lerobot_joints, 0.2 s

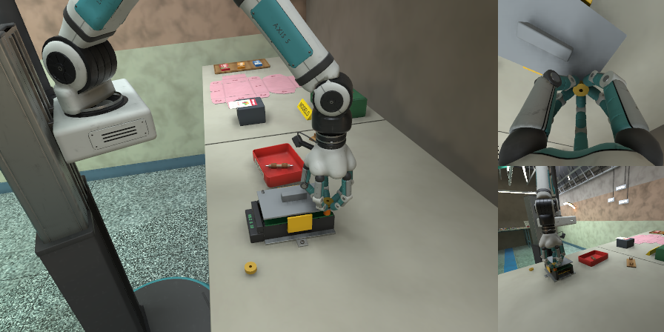R joints 44 44 99 0 37 3, 457 -380 90, 0 0 -100, 69 -72 0, 20, tips 0 -18 146, 18 -5 146, 11 14 146, -11 15 146, -18 -6 146. Torso joints 796. Base. Camera 63 -825 555, 36 77 -52, 88 -47 -9
{"j1.pos": 43.8, "j2.pos": 43.7, "j3.pos": 99.2, "j4.pos": 0.0, "j5.pos": 36.8, "j6.pos": 2.6, "grip.pos": 13, "thumb_x.pos": 0.0, "thumb_y.pos": -18.1, "thumb_z.pos": 145.7, "index_x.pos": 17.9, "index_y.pos": -5.4, "index_z.pos": 146.0, "middle_x.pos": 11.1, "middle_y.pos": 14.1, "middle_z.pos": 146.0, "ring_x.pos": -10.6, "ring_y.pos": 14.6, "ring_z.pos": 145.9, "little_x.pos": -17.8, "little_y.pos": -5.6, "little_z.pos": 145.9, "t1.pos": 796.4, "forward.pos": 0.0, "left.pos": 0.0, "turn_left.pos": 0.0}

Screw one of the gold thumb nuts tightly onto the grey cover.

{"j1.pos": 43.7, "j2.pos": 43.6, "j3.pos": 99.2, "j4.pos": -0.2, "j5.pos": 37.1, "j6.pos": 28.7, "grip.pos": 3, "thumb_x.pos": 0.0, "thumb_y.pos": -8.9, "thumb_z.pos": 140.7, "index_x.pos": 3.8, "index_y.pos": -1.7, "index_z.pos": 138.1, "middle_x.pos": 1.1, "middle_y.pos": 3.3, "middle_z.pos": 138.1, "ring_x.pos": -2.8, "ring_y.pos": 3.0, "ring_z.pos": 138.3, "little_x.pos": -3.1, "little_y.pos": -3.3, "little_z.pos": 137.3, "t1.pos": 796.5, "forward.pos": -0.1, "left.pos": 0.2, "turn_left.pos": 0.0}
